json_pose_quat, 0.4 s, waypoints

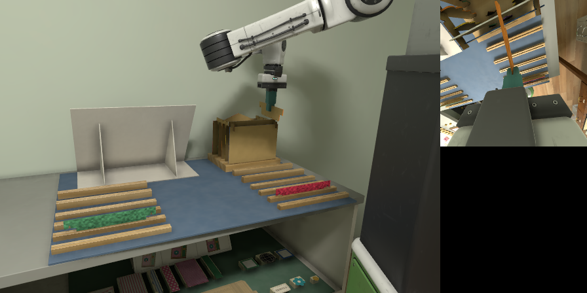R 657 162 267, 0 0 -100, 27 -96 0, 1. Base. Camera -505 316 427, 96 2 -26, 3 -100 3
{"arm": {"position": [0.657, 0.162, 0.267], "rotation": [0.001, 0.991, 0.137, -0.002], "gripper": 0.001}, "base": [0.000, 0.000, 0.000]}

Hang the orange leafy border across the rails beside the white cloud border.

{"arm": {"position": [0.696, 0.185, 0.295], "rotation": [0.000, 0.912, 0.411, 0.001], "gripper": 0.000}, "base": [0.000, 0.000, -0.001]}
